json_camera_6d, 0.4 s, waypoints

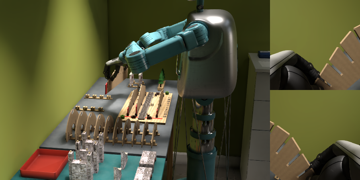R -67 -131 2439, -17 92 36, -94 -27 23, 0, tips 15 39 124, 25 53 126, 6 54 125. L -132 -64 2257, -17 92 36, 94 26 -24, 0, tips 15 -39 124, 24 -54 125, 6 -54 125. Base. Camera 817, 0 -95 -31
{"right": {"position": [-0.067, -0.131, 2.439], "rotation": [-0.308, 0.292, -0.905, -0.935, -0.267, 0.233], "gripper": 0.000, "thumb": [0.015, 0.039, 0.124], "index": [0.025, 0.053, 0.126], "middle": [0.006, 0.054, 0.125]}, "left": {"position": [-0.132, -0.064, 2.257], "rotation": [0.311, -0.295, 0.904, 0.935, 0.264, -0.236], "gripper": 0.000, "thumb": [0.015, -0.039, 0.124], "index": [0.024, -0.054, 0.125], "middle": [0.006, -0.054, 0.125]}, "base": [0.000, 0.000, 0.000]}

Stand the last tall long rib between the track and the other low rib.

{"right": {"position": [0.032, -0.155, 2.428], "rotation": [-0.377, 0.286, -0.881, -0.917, -0.249, 0.312], "gripper": 0.000, "thumb": [0.016, 0.050, 0.121], "index": [0.022, 0.047, 0.123], "middle": [0.006, 0.050, 0.123]}, "left": {"position": [-0.047, -0.090, 2.250], "rotation": [0.377, -0.286, 0.881, 0.918, 0.246, -0.313], "gripper": 0.000, "thumb": [0.016, -0.050, 0.121], "index": [0.023, -0.049, 0.124], "middle": [0.006, -0.050, 0.123]}, "base": [-0.001, 0.000, 0.001]}
